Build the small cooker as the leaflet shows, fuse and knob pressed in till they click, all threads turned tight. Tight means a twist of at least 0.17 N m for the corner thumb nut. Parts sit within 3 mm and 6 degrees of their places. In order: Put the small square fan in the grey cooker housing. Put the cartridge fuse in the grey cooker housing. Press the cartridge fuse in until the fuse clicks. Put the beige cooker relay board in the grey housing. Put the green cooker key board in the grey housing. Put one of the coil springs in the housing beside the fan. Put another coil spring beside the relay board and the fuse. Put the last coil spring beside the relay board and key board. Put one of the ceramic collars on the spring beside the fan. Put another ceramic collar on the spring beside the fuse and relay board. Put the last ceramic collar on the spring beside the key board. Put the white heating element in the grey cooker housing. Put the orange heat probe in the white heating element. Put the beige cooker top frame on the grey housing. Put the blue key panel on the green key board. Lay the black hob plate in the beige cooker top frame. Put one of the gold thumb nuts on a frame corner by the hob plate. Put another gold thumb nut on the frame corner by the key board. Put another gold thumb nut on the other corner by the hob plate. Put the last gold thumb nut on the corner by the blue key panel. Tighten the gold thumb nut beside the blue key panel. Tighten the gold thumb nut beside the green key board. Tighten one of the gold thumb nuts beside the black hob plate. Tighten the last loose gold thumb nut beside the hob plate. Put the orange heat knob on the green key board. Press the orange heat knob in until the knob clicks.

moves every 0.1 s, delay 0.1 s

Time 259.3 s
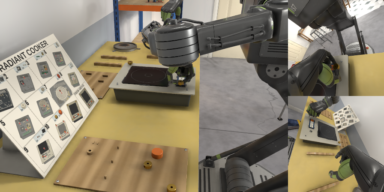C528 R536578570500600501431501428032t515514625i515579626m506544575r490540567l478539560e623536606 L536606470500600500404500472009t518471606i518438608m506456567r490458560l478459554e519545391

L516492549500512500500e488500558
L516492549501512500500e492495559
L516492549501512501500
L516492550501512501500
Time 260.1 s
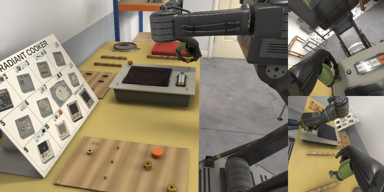C528 R536577570500600501431501428032t515514625i515579626m506544575r490540567l478539560e623536606 L550601512500600500400500507009t518471607i518438608m506456567r490458560l478460554e517546441

L504517509501502501500t499498499
L501512501
hold
hold
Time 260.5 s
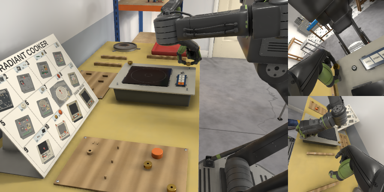C528 R536578570500600501431501428032t515514625i515579626m506544575r490540567l478539560e623535606 L551607517500600500401500510008t517470607i518438608m506456567r490458560l478460554e521551449

hold
hold
hold
L501499498
L501499497
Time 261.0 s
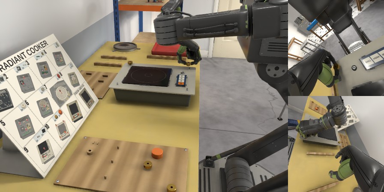C528 R536578570500600501431501428032t515514625i515579626m506544575r490540567l478539560e623535606 L551607517500600500401500510008t517470607i518438608m506456567r490458560l478460554e521551449

hold
hold
hold
L503502499501500499500
L506505499502500498500
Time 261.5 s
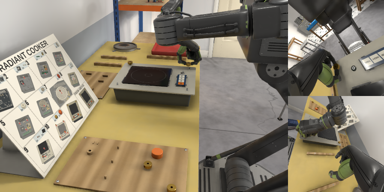C528 R536578570500600501431501428032t515514625i515579626m506544575r490540567l478539560e623535606 L551607516500600501401500510008t517470607i518438608m506456567r490458560l478460554e521551449

L505507499
L502507499e502508500
L501504499e502507501
hold
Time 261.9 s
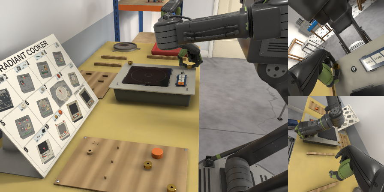C528 R536578570500600501431501428032t515514625i515579626m506544575r490540567l478539560e623535606 L553610517502600502401501510008t517470607i518438608m506456567r490458560l478460554e521554448

hold
Lt500499499
Li500502499
Lt500499500i500501500
Lt500501500i500499500
Lt500504500i500497500
Lt499506500i499495500
Lt499507501i499493500m500500503r500500502l500500502
Lt500503500i499495500m500500505r500502503l500500503
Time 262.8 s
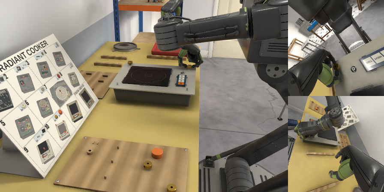C528 R536578570500600501431501428032t515514625i515579626m506544575r490540567l478539560e623535606 L553610517501600502401501510013t517474607i518435608m506456567r490458560l478460554e522555448

Lt501500500m500500505r500502504
Lm500500504r500501503
Ll501500502
L500497499r500500502
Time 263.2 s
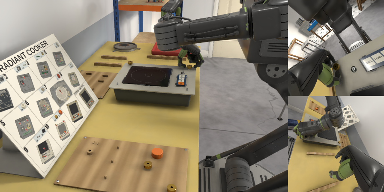C528 R536578570500600501431501428032t515514625i515579626m506544575r490540567l478539560e623535606 L553610517501600502401501510018t517476607i517430608m506456573r490460564l478460557e522555448

L500487497
L499479493500498500500
L496483477500492500500l500501501
L493493460500487500500
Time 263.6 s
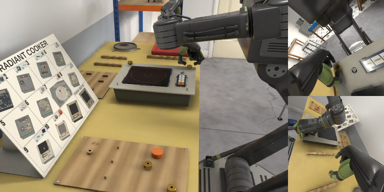C528 R536578570500600501431501428032t515514625i515579626m506544575r490540567l478539560e623535606 L552606516501600502400501509018t517476607i517430608m506456574r490460566l478460559e521553447

L490500450500484500500e488500438
L490503447500482499500e493500434
L490503447500481499500l501500500e499499433
L490503447499482499500
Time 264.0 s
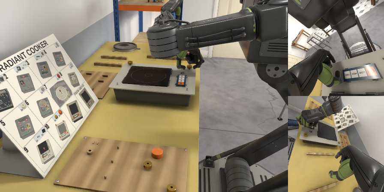C528 R536577569500600501431501428032t515514625i515579626m506544575r490540567l478539560e623535606 L548605496501600502401501486018t517476607i517430608m506456574r490460566l478461560e515552421

L490502447499482500500
L490503447500482500500
L489503447500482499500
L489503447499482499500e530493439
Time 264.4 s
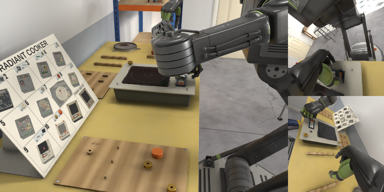C528 R536577570500600501431501428032t515514625i515579626m506544575r490540567l478539560e623536606 L543606474500600502409501459018t517476607i517430608m506456574r490460566l479461560e520552392

L489503447499482500500e535489442
L489503447499482500500e539489448
L489503446499482500500
L490503447500482500500
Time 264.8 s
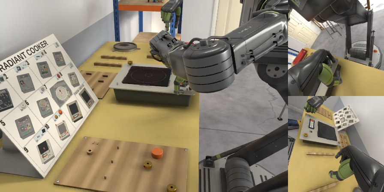C528 R536577570500600501431501428032t515514625i515579626m506544575r490540567l478539560e623535606 L538608451500600501423501436018t517476607i517430608m506456574r490460566l479461560e535549366

L489503447500482500500
L489503447499482499500
L489503448499482499500
L489503448499482500500
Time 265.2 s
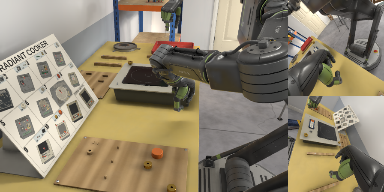C528 R536577569500600501431501428032t515514625i515579626m506544575r490540567l478539560e623535606 L533610428501600501443501418018t517476607i517430608m506456574r490460566l479461560e556544350

L489503447499482500500
L489503447500482500500
L489503448500482500500
L489503448499482500500
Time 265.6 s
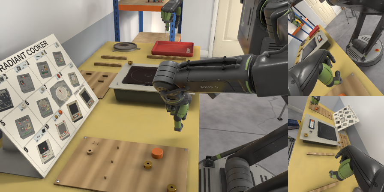C528 R536577569500600501431501428032t515514625i515579626m506544575r490540567l478539560e623535606 L528611405501600501467501405018t517476607i517430608m506456574r490460566l479461560e573538343

L489503447499482500500
L489504448499482500500
L489504448499482500500e513498497
L489504449499483499500
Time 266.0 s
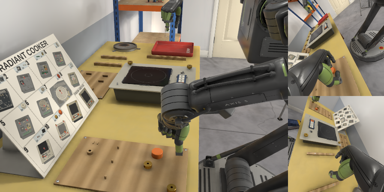C528 R537577569500600501431501428032t515514625i515579626m506544575r490540567l478539560e623535606 L523613383501600501494501400018t517476607i517430608m506456574r490460566l479461560e582533341

L490508453499484500500
L492514461499486500500
L495519477499492500500
L497520490499497500500
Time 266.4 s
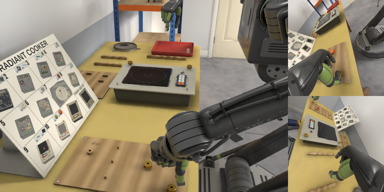C528 R537577569500600501431501428032t515514625i515579626m506544575r490540567l478539560e623536606 L519616363501600500518500402018t517476607i517430608m506456574r490460566l479461560e584534340

L499512498
L500503500
hold
hold
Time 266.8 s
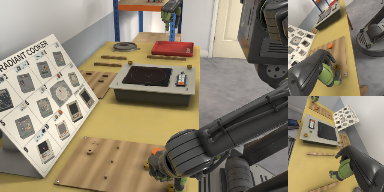C528 R536577569500600501431501428032t515514625i515579626m506544575r490540567l478539560e623536606 L518622360501600500521500402018t517476607i517430608m506456574r490460566l479461560e581535341

hold
L500500501
L499500502
L500499503
L500499502
hold
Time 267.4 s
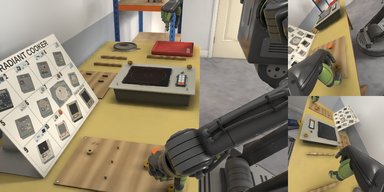C528 R536577569500600501431501428032t515514625i515579626m506544575r490540567l478539560e623536606 L518622360501600500521499402018t517476607i517430608m506456574r490460566l479461560e581535341

hold
L498503500t499502500i500498500
L496508500501499501500
L496510500
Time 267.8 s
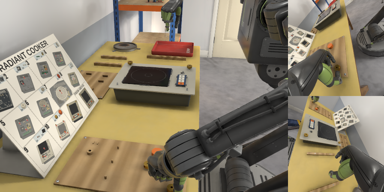C528 R537577569500600501431501428032t515514625i515579626m506544575r490540567l478539560e623536606 L517623360501600500521500402019t517477607i517429608m506456574r490460566l479461560e581535341

L498509500
L500505500
hold
hold
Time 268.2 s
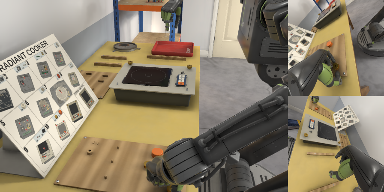C528 R536577569500600501431501428032t515514625i515579626m506544575r490540567l478539560e623536606 L516627360500600501522501402021t517478607i517428608m506456574r490460566l479461560e578536341

L500499501t501495500i501505500
hold
Li501505500
Li500505500
Li500505500
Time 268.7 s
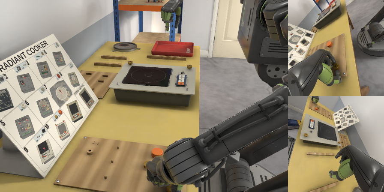C528 R536577569500600501431501428032t515514625i515579626m506544575r490540567l478539560e623536606 L516627360500600501521501402014t517473607i518433608m506456574r490460566l479461560e578536341

Lt500498500i500505500
Lt500497500i501505500
Lt500496500i501505500
Lt500500499i500501499
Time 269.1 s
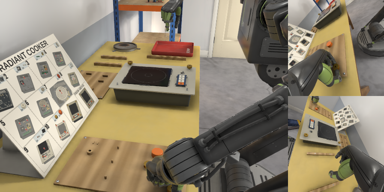C528 R536577569500600501431501428032t515514625i515579626m506544575r490540567l478539560e623536606 L516627361500600501521501402009t517471607i518438608m506456574r490460566l479461560e578536341

Lt500498498i500503498m500500499r500499499l500500499
Lt501495497i501505497m500500497r500500497l500500497
Ll501500497
Lt500495498i501506497m500500497r500500497
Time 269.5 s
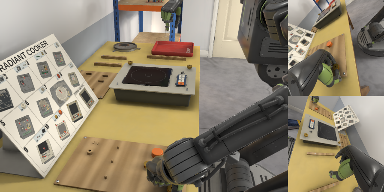C528 R536577569500600501431501428032t515514625i515579626m506544575r490540567l478539560e623536606 L516627360500600501521501402008t518470606i518439608m507456573r490460565l479461558e578536341

L500496500i501507497m500500497r500500497l501499497
L500492501m500500497
L499486502m500500497r500500497
L498483506500499500500m500500497r500499497l500500498
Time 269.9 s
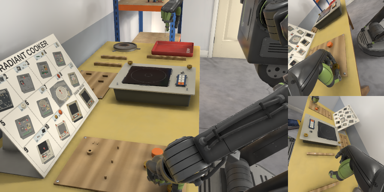C528 R536577569500600501431501428032t515514625i515579626m506544575r490540567l478539560e623536606 L516625361500600501521501402007t518470607i518439608m507456569r490460561l479460555e579536341

L494485518500495500500
L489490532500490500500m500500497r500499498l500500498
L484492542500487500500
L483492547500485500500
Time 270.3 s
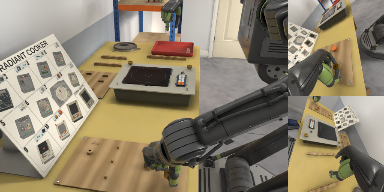C528 R537577569500600501431501428032t515514625i515579626m506544575r490540567l478539560e623536606 L514620368500600500529500404007t518470607i518439608m507456565r490459558l479460553e581535341

L482491550500484500500m500499498r500499498l500499499
L482491550501484500500
L482492550501485500500
L482492550501485500500r499498499l500499499
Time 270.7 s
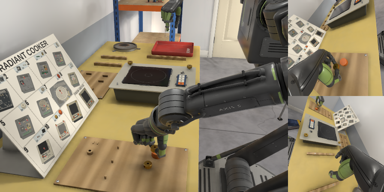C528 R536577569500600501431501428032t515514625i515579626m506544575r490540567l478539560e623536606 L506617389500600500550500413008t518470607i518439608m507455563r490458556l478459551e578536341

L482492550500484500500
L482492549500484500500
L482492549500484500500e466511512
L482492548500484500500
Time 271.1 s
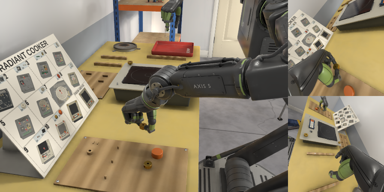C528 R536577569500600501431501428032t515514625i515579626m506544575r490540567l478539560e623536606 L499614410500600500568500426008t518470607i518439608m507455563r490457556l478458551e567541344

L482491549500484500500
L482492549500484500500
L482492549500484500500
L482492548500484500500
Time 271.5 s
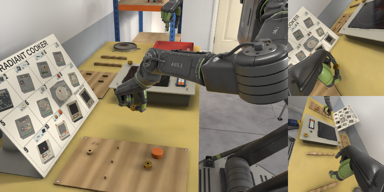C528 R536577569500600501431501428032t515514625i515579626m506544575r490540567l478539560e623536606 L491611432501600500583500444008t518470607i518439608m507455563r490457556l478458551e550546354

L482492548500484501500
L482492548500484501500e460508546
L483492549500485500500
L483492548500485501500
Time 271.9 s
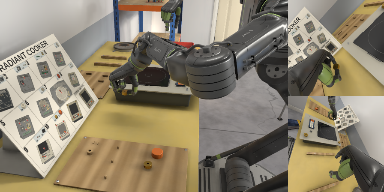C528 R536577569500600501431501428032t515514625i515579626m506544575r490540567l478539560e623535606 L483608453500600500594500465008t518470607i518439608m507455563r490457556l478458551e532552371

L485492544500486501500
L486493538500488501500
L490500527500491500500
L495507515500495500500
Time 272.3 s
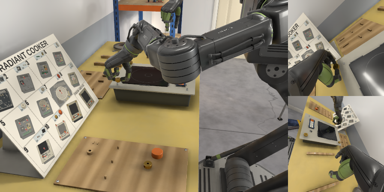C528 R536578570500600501431501428032t515514625i515579626m506544575r490540567l478539560e623535606 L476605472500600500599500485008t518470607i518439608m507455563r490457556l478458551e521555393

L499506505
hold
L501499499501500501500
hold
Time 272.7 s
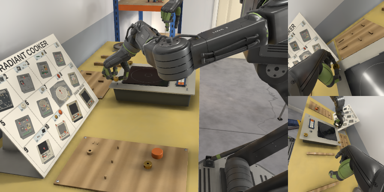C528 R536578570500600501431501428032t515514625i515579626m506544575r490540567l478539560e623535606 L475607476500600500599500489008t518470607i518439608m507455563r490457556l478458551e519556399

hold
L500499499
hold
L501501499499500500500
L503504499499500502500
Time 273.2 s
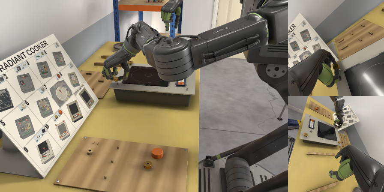C528 R536578570500600501431501428032t515514625i515579626m506544575r490540567l478539560e623535606 L475607476500600500599500490008t518470607i518439608m507455563r490457556l478458551e519556398

L504506499499500502500
L503507499499500501500
L501505499
hold
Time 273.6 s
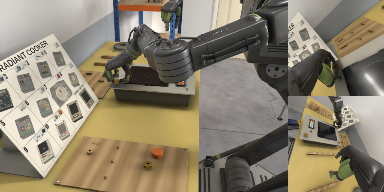C528 R536578570500600501431501428032t515514625i515579626m506544575r490540567l478539560e623535606 L475610476498600499599502490008t518470607i518439608m507455563r490457556l478458551e520558399

L500500499
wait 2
Lt500498499i501504498
Lt501500500i500501500
Lt500502500i500498500
Lt499505501i499496500
Lt499508501i499491499m500501503r500501502l500501501
Lt499508501m500501507r501504504l501502505
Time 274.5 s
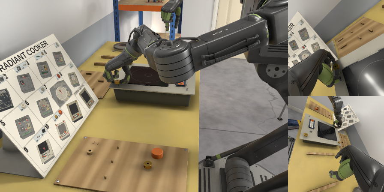C528 R536578570500600501431501428032t515514625i515579626m506544575r490540567l478539560e623535606 L475610476498600499599502490011t518472607i518437608m507455563r490457556l478458551e520558399

Lt499502499i499496500m500502507r500501505l500501504
Lm500501507r500501503l501502504
L501499499t500497499m500500505r500499505l501501504
Ll501501504
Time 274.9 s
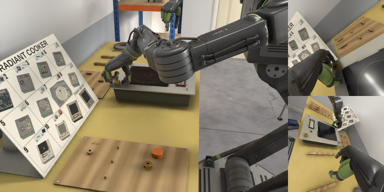C528 R536578570500600501431501428032t515514625i515579626m506544575r490540567l478539560e623535606 L475611476498600499599502490019t517477607i517430608m507457570r490459560l478460555e520558399

L501493498m500499502e498493499
L501482497r500500502l500500502
L504480487500505500500
L510491470500511500500
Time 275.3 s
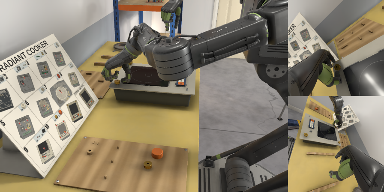C528 R536578570500600501431501428032t515514625i515579626m506544575r490540567l478539560e623536606 L475607476498600499599502489017t517476607i517430608m507456574r490459564l479461559e519556398

L514502456500515500500r500501501
L515506450500518499500
L515507450501519499500
L515507451501518499500e535488451
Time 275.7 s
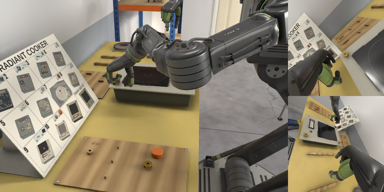C528 R536577569500600501431501428032t515514625i515579626m506544575r490540567l478539560e623536606 L480606460497600499595502469017t517475607i517430608m507456574r490460566l478461560e527553379

L516507452500518499500e537484455
L515506452500518500500
L515507451500518500500
L515508451500518499500
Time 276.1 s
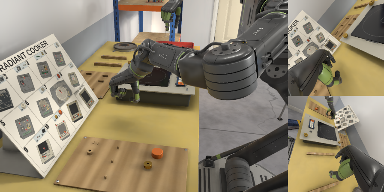C528 R536577570500600501431501428032t515514625i515579626m506544575r490540567l478539560e623535606 L486610439498600499583502444017t517475607i517430608m507456574r490460566l478461560e543548359

L515507450500519499500
L515507450500519500500
L515507451499519500500
L514508451499519499500
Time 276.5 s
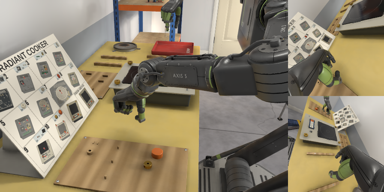C528 R536577569500600501431501428032t515514625i515579626m506544575r490540567l478539560e623535606 L493613418499600500565501424017t517475607i517430608m507456574r490460566l478461560e559543348

L515508452500519499500
L515507453500519500500
L514507454500518500500
L513506458500517500500
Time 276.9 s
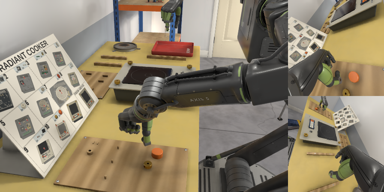C528 R536577569500600501431501428032t515514625i515579626m506544575r490540567l478539560e623535606 L499617396499600500542500409017t517475607i517430608m507456574r490460566l478461560e569540344

L510507467500514500500
L507511479499509500500
L504511490
hold
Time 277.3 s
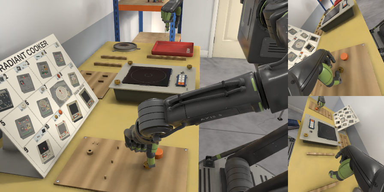C528 R536577569500600501431501428032t515514625i515579626m506544575r490540567l478539560e623535606 L503621382499600500523500403017t517475607i517430608m507456574r490460566l478461560e571539343

L500501500500501500500
L500499500
L500499500
hold
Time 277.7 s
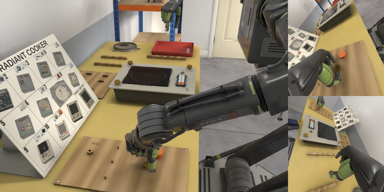C528 R536577569500600501431501428032t515514625i515579626m506544575r490540567l478539560e623535606 L503622381499600500522500402017t517475607i517430608m507456574r490460566l478461560e570540343

L499502500t500502500i500498500
L498506500
L499510501500500499500
L500510501
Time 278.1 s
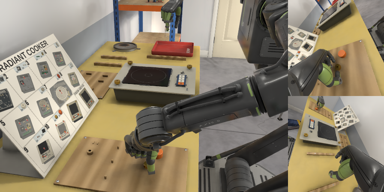C528 R536577569500600501431501428032t515514625i515579626m506544575r490540567l478539560e623535606 L503624381499600500522500402020t517477607i517429608m507456574r490460566l478461560e569540344

L500507500
L500503500
hold
hold
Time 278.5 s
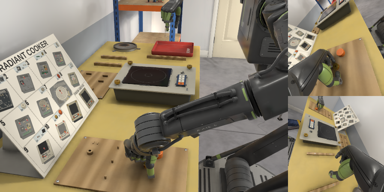C528 R536577569500600501431501428032t515514625i515579626m506544575r490540567l478539560e623535606 L503627381500600500522500402020t517477607i517428608m507456574r490460566l478461560e568542344

Lt501495500i501506500
hold
hold
Lt500498500i501506500
Li500505500
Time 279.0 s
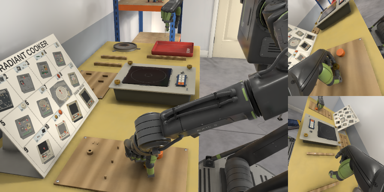C528 R536577569500600501431501428032t515514625i515579626m506544575r490540567l478539560e623535606 L503627381500600500522500402013t518473607i518434608m507456574r490460566l478461560e568542344

Lt499499500i500506500
Lt500497500i500506500
Lt500500499i500501499
Lt501497498i501502498m500500499r500500499l500500499
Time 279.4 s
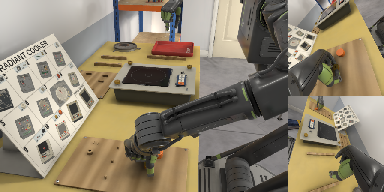C528 R536577569500600501431501428032t515514625i515579626m506544575r490540567l478539560e623535606 L503627381500600500522500402009t517472607i518440609m507456574r490460566l478461560e568542344

Lt501495497i501504496m500500497r500500497l501500497
L500499500i501505497
L500496500t500495498i501507497m500500497r500500497l501499497
L501492501m500500497r500500497l501499497
